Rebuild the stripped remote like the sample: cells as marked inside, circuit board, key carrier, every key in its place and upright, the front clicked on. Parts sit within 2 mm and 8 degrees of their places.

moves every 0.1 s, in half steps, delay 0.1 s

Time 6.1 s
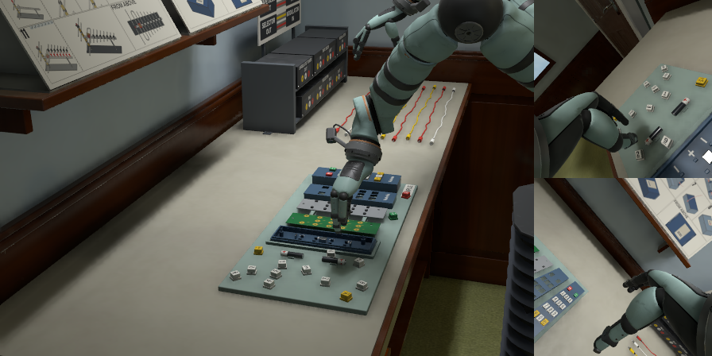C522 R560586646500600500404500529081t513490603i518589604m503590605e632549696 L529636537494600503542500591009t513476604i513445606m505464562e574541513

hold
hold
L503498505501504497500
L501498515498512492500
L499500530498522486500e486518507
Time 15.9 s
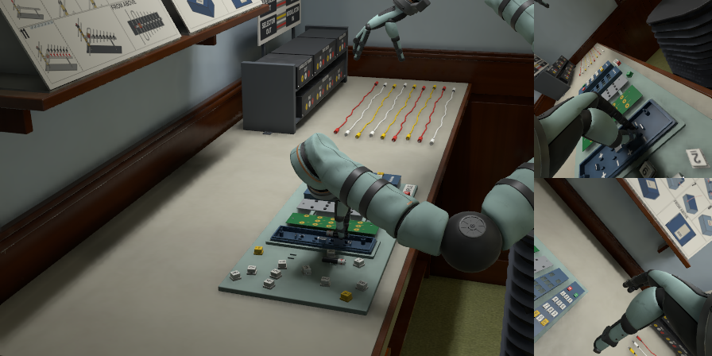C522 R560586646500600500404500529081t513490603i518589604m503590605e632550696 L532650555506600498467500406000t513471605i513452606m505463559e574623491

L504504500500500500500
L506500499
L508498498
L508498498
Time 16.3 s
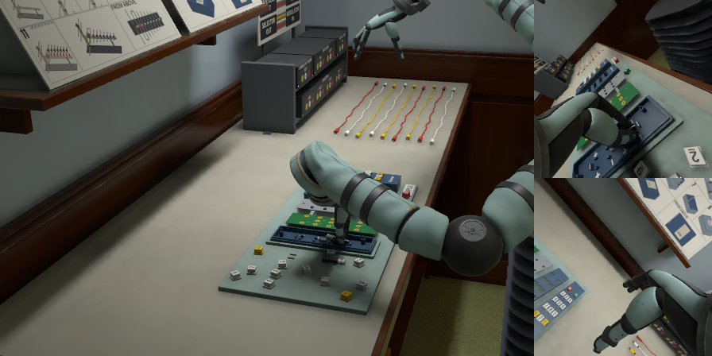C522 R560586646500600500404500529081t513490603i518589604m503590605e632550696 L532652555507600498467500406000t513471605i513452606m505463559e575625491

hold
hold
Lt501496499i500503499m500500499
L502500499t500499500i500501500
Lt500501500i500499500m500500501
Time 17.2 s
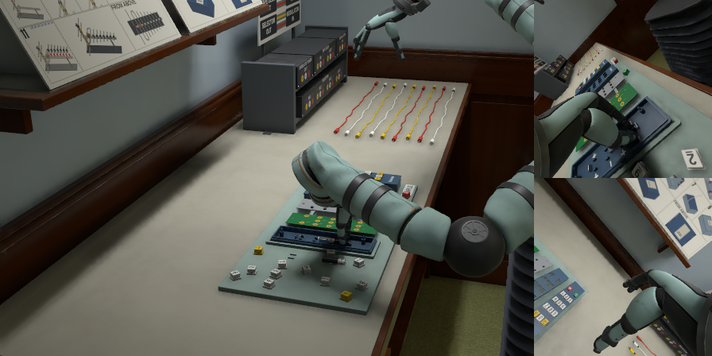C522 R560586646500600500404500529081t513490603i518589604m503590605e632550695 L533652554506600498467500406003t512472605i513450606m505463559e575625491

L502482499t501506500i500494499m500500501
L504462498t501503500i500496499m500500502
L503446492t501500500i500499500e488476499
L493450457m500500502
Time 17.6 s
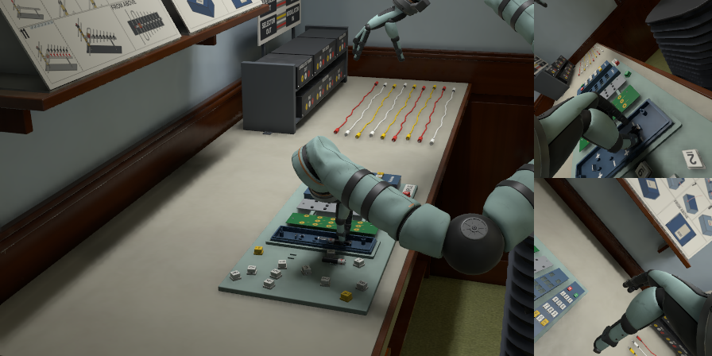C522 R560586646500600500404500529081t513490603i518589604m503590605e632550695 L533647554506600498467500406011t513477605i513444605m505463561e574621490

L483460419i500501500
L485472418
L491482440
L497492470
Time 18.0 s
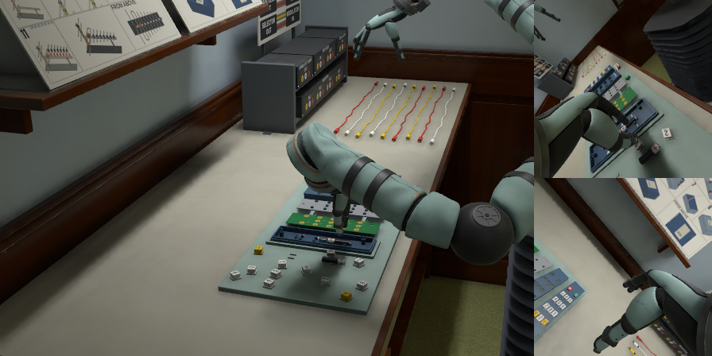C522 R560586646500600500404500529081t513490603i518589604m503590605e632550696 L530640541506600498467500406010t513476605i513445605m505463562e576615483

hold
hold
hold
L503520501
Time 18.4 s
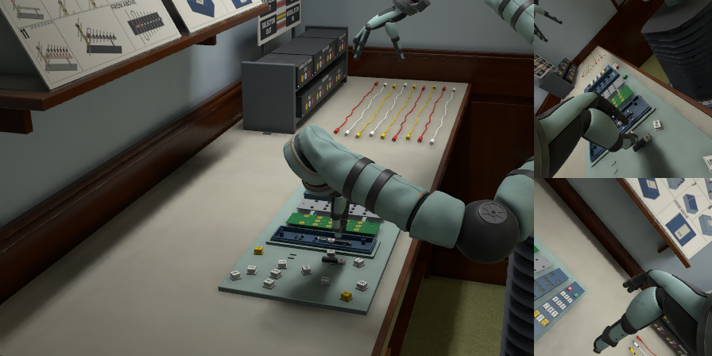C522 R560586646500600500404500529081t513490603i518589604m503590605e632550696 L529639537507600498467500406010t513476605i513445605m505463562e577614482

L503546501
L503554501
L503550501
L503536501
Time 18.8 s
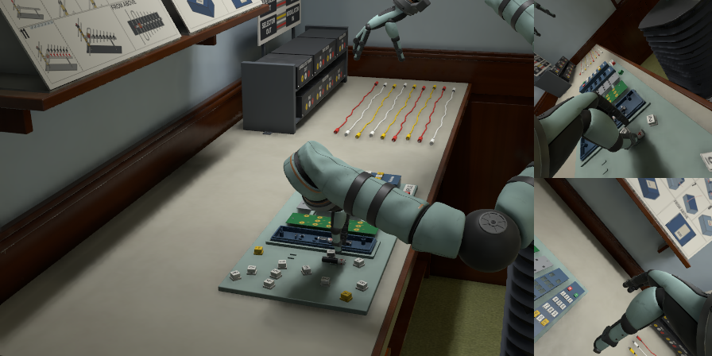C522 R560586646500600500404500529081t513490603i518589604m503590605e632550695 L529649537507600498467500406010t513476605i513445605m505463562e578620483

L503520501
L502508499
hold
hold
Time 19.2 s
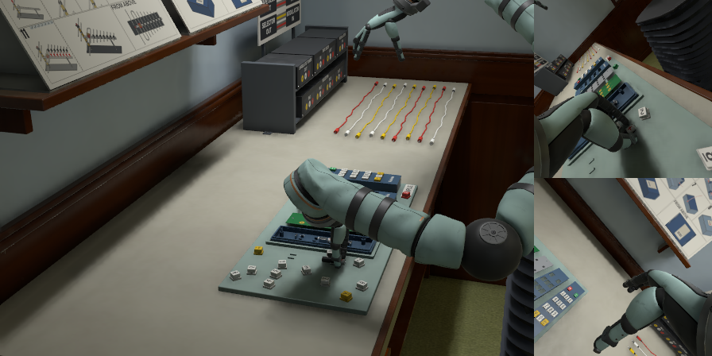C522 R560586646500600500404500529081t513490603i518589604m503590605e632549695 L529654537507600498467500406009t513476605i513445605m505463562e579622483

hold
Lt500495500i500504500
hold
Lt500494500i500505500
Lt500494500i501505500
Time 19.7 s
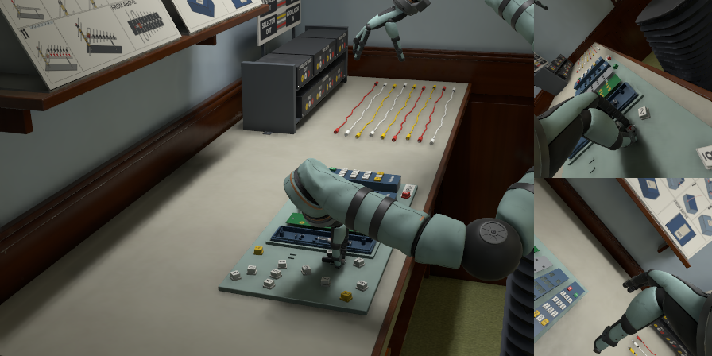C522 R560586646500600500404500529081t513490603i518589604m503590605e632550695 L529654537506600498467500406006t513474605i513448605m505463562e579622483

Lt500493499i501505500
Lt500492499i501505500
Lt500491499i499500500
Lt500494498i500504498
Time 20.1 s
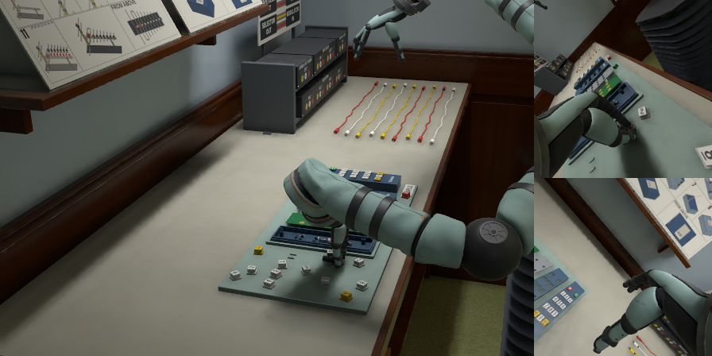C522 R560586646500600500404500529081t513490603i518589604m503590605e632550695 L529653537506600498467500406002t513472606i514452606m505463562e579622483

Lt500494498m500500498
Li501505499
Lm500500497
hold
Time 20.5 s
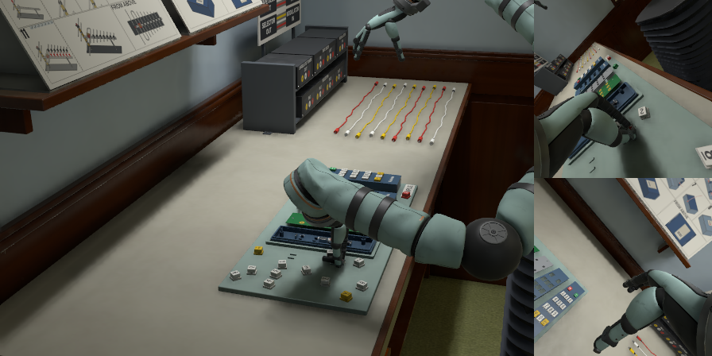C522 R560586646500600500404500529081t513490603i518589604m503590605e632550695 L529654537506600497467500406001t513471605i513452606m506463560e579622483

L503498501
L503496501
L503482501e494500505
L503462501500498500500
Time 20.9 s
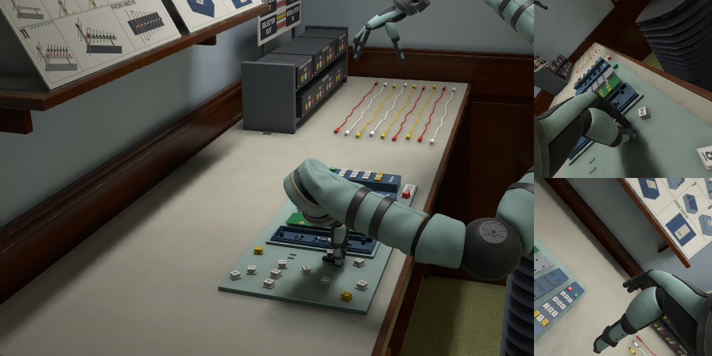C522 R560586646500600500404500529081t513490603i518589604m503590605e632550695 L529653537507600498467500406001t513471605i514452606m506463559e579622483

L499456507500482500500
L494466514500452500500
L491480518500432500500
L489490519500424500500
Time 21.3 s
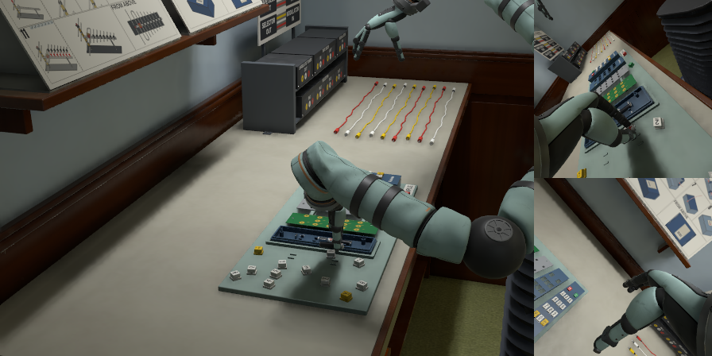C522 R560586646500600500404500529081t513490603i518589604m503590605e632550695 L528646539507600499491499400000t513471605i514452606m506463559e579620481

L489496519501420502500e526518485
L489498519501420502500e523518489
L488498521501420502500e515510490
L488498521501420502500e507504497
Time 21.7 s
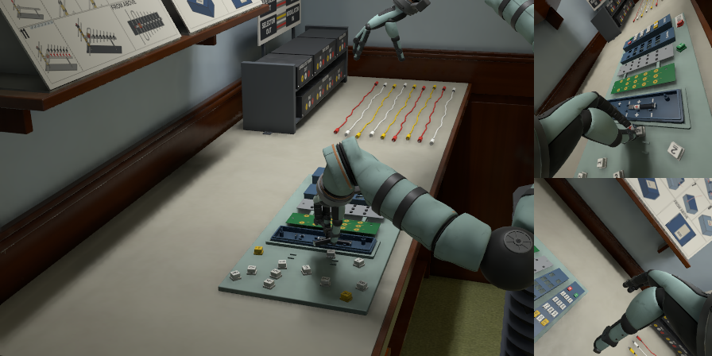C522 R560586646500600500404500529081t513490603i518589604m503590605e632550695 L525646543507600502548499412000t513469605i514453606m506463559e585622477

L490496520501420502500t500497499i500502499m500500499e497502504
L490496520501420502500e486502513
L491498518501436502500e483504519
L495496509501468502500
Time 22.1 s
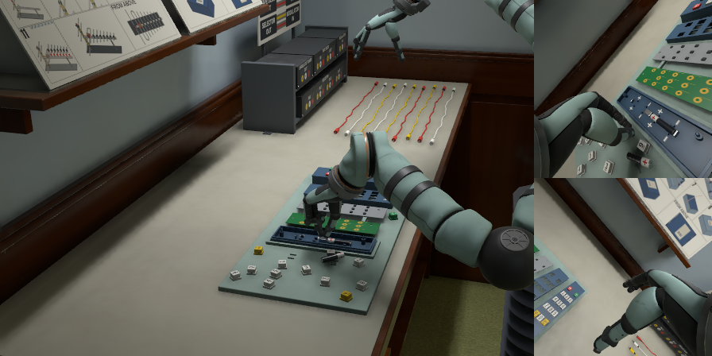C522 R560586646500600500404500529081t513490603i518589604m503590605e632550695 L522646548504600506589499454000t513466604i514456605m506463558e585622477

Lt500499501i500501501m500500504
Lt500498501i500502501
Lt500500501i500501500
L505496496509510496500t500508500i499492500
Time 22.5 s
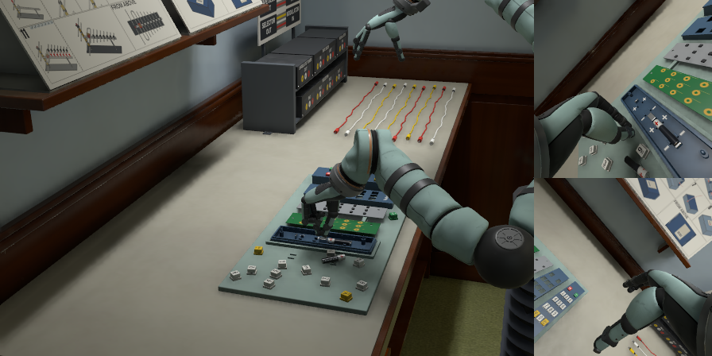C522 R560586646500600500404500529081t513490603i518589604m503590605e632550695 L521645548503600506593500462000t513466605i514456606m506463562e584623478

L506496490520522490500t500509499i499490499
L513496485516540492500i499491500
L517492481507556497500
L519492480502566499500e502500499
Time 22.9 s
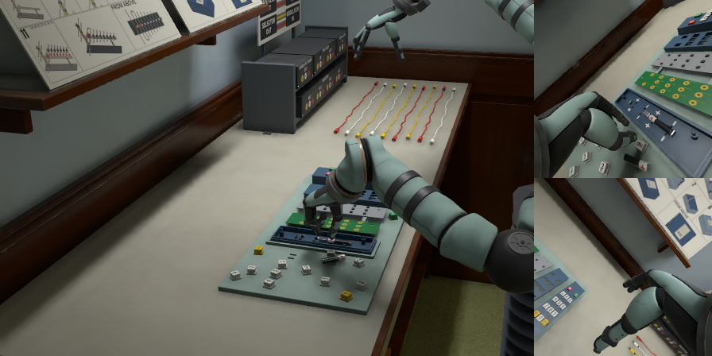C522 R560586646500600500404500529081t513490603i518589604m503590605e632550696 L524645546510598514581500442006t513474604i513447605m506463562e587623475

L521492479500570500500e493502508
L522492481500570500500
L520492481500566500500
L516494483500554500500
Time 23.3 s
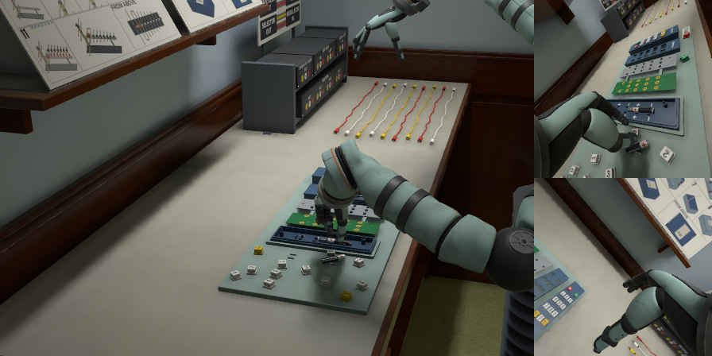C522 R560586646500600500404500529081t513490603i518589604m503590605e632550695 L528644541516598507536501407008t513475604i513446606m506463562e585621476

L514494489499540498500
L511494495499522498500
L504496498500508500500
hold
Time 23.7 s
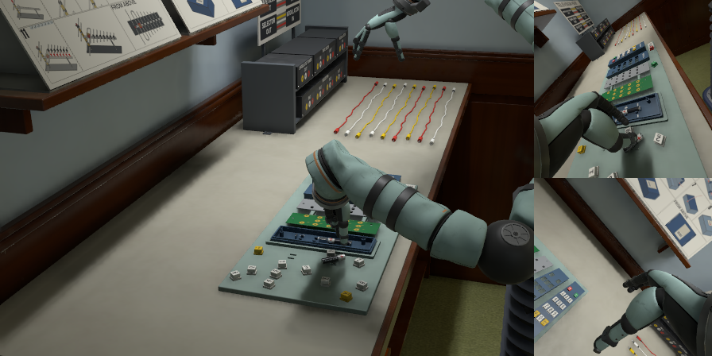C522 R560586646500600500404500529081t513490603i518589604m503590605e632550695 L530644539518598504518501402008t513475604i513446606m506463562e583620477

hold
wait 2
L505526502497500504500
L505552502
L504544500497498504500
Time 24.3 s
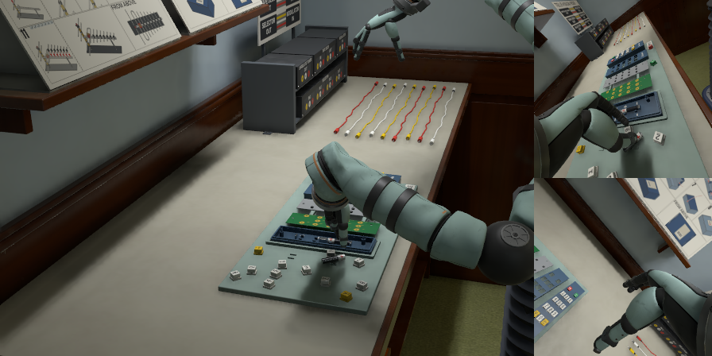C522 R560586646500600500404500529081t513490603i518589604m503590605e632549695 L530646539517599503518500402008t513475604i513446606m506463562e584621477

L503524501
hold
hold
hold
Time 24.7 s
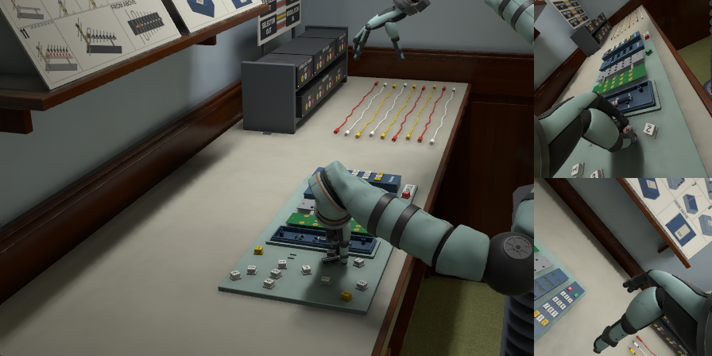C522 R560586646500600500404500529081t513490603i518589604m503590605e632550695 L530653539515599502518500402008t513475604i513446606m506463562e586625478

Lt500496501i501506500
hold
Lt500496500i501506500
Lt500494500i501506500
Lt500497499i500503499
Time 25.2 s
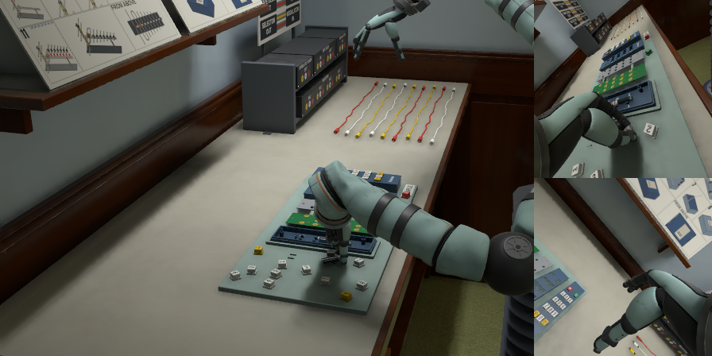C522 R560586646500600500404500529081t513490603i518589604m503590605e632550695 L530653539515599502518500402003t513472605i514451606m506463562e586625478

Lt500495499i500505498m500500499
Li500504498m500500498
Lm500500497
L503496501500500504500
